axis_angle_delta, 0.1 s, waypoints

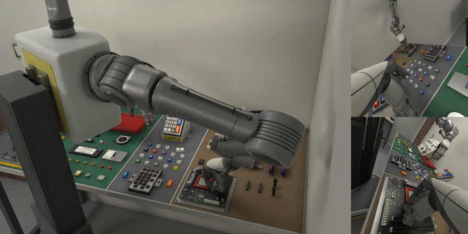R 356 -278 37, 0 1 -100, -3 100 1, 0, tips 18 40 122, 19 62 122, 7 48 68, -11 45 61. L 378 192 133, 0 0 -100, -14 99 -1, 104, tips 9 10 133, 25 -112 135, 7 -113 135, -11 -113 131. Base. Camera -307 -903 880, 54 67 -51, 75 -66 -7

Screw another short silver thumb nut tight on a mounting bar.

right position: -0.1 -0.1 -0.1; rotation: 0.04 -0.02 -1.00 13.5; thumb: 0.4 3.1 -1.9; index: 0.6 -2.9 -2.0; middle: 0.0 0.1 0.0; ring: 0.0 0.2 0.0
left position: 0.1 -0.1 0.0
base: 0.0 0.0 0.0
